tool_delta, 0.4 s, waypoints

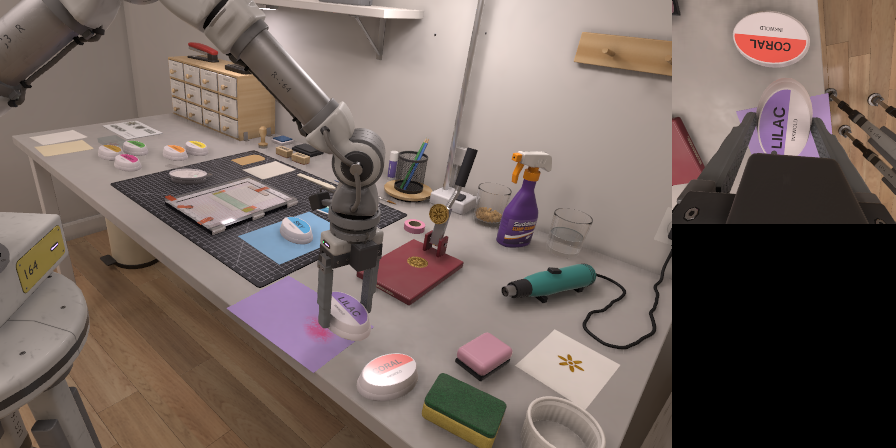R 44 431 550, 1 100 0, -85 1 -52, 63. Camera 504, 3 46 89, 100 -7 0

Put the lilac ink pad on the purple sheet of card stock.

R410524528500500500490
